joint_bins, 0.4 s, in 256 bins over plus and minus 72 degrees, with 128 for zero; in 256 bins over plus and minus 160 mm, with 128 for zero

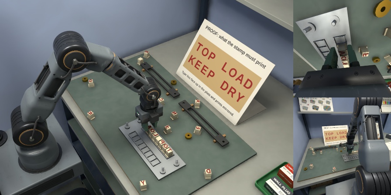R joints 12 29 110 0 41 -100, 480 -88 66, 0 0 -100, 100 -4 0, 30. Torso joints 504. Base. Camera -12 -851 1070, 39 62 -69, 84 -54 0

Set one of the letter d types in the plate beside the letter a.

143 133 113 128 137 164 81 128 128 128 128
